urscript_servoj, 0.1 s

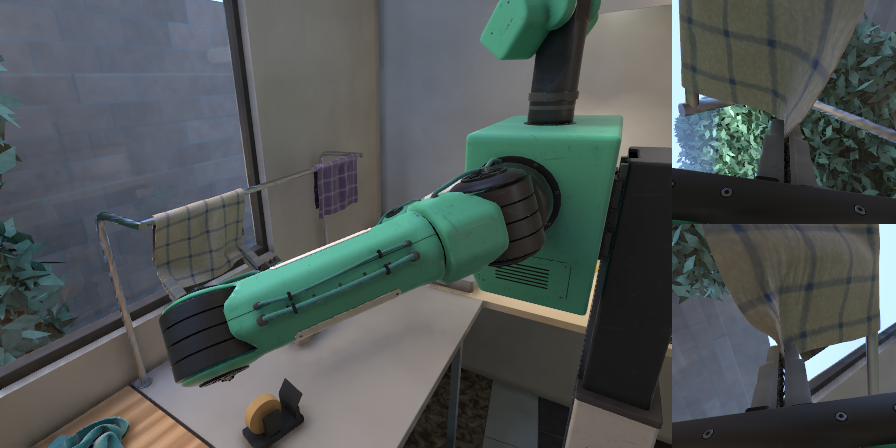R joints 59 -14 -101 49 -66 -85 30, 699 199 339, 79 6 61, -61 -3 79, 3. L joints 71 54 -116 86 -71 -86 61, 703 407 341, 80 1 61, 61 1 -80, 2. Torso joints 792. Base. Camera -40 773 730, 56 -75 -34, -81 -58 -5
servoj([1.0314, -0.2442, -1.7571, 0.8616, -1.1499, -1.4828, 0.5232]) # right
rq_move(249) # right
servoj([1.2465, 0.9372, -2.0223, 1.4989, -1.2318, -1.5081, 1.0600]) # left
rq_move(250) # left
set_torso([0.792])
set_base([0.000, 0.000, 0.0000])

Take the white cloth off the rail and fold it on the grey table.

servoj([1.0300, -0.2492, -1.7572, 0.8482, -1.1504, -1.4786, 0.5300]) # right
rq_move(255) # right
servoj([1.2414, 0.9279, -2.0203, 1.4835, -1.2350, -1.5140, 1.0650]) # left
rq_move(255) # left
set_base([0.000, 0.000, -0.0004])
